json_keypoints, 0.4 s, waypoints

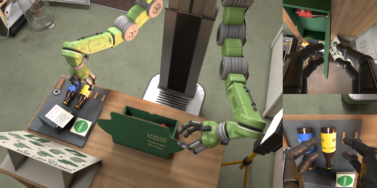R 469 -383 861, -5 0 -100, -3 100 0, 55, tips 18 -36 146, 18 36 146, -18 36 147, -18 -36 147. L 656 163 1010, 12 -73 -67, 98 18 -1, 25, tips 19 21 146, 18 -21 146, -18 -21 147, -18 21 147. Base. Camera 1089 161 1910, -52 -20 -83, -35 94 -1
{"right": {"points": [475.5, -383.2, 981.0, 470.5, -420.7, 861.0, 468.0, -345.3, 861.2], "thumb": [18.3, -35.8, 146.2], "index": [18.4, 35.6, 146.4], "middle": [-18.4, 36.0, 146.7], "ring": [-18.4, -35.8, 146.7]}, "left": {"points": [641.5, 250.8, 1090.6, 678.5, 166.9, 1010.0, 633.8, 158.9, 1010.6], "thumb": [18.7, 20.8, 146.5], "index": [18.4, -20.6, 146.5], "middle": [-18.4, -20.6, 146.8], "ring": [-18.4, 20.8, 146.7]}, "base": [0.0, 0.0, 0.000]}

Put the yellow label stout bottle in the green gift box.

{"right": {"points": [487.3, -385.6, 919.2, 479.5, -423.4, 799.5, 482.7, -347.7, 799.3], "thumb": [18.3, -36.0, 146.2], "index": [18.4, 35.9, 146.4], "middle": [-18.4, 36.4, 146.8], "ring": [-18.4, -36.1, 146.7]}, "left": {"points": [641.7, 251.2, 1090.5, 678.8, 167.2, 1010.0, 633.8, 159.1, 1010.6], "thumb": [18.8, 21.0, 146.5], "index": [18.4, -20.7, 146.9], "middle": [-18.4, -19.8, 146.2]}}
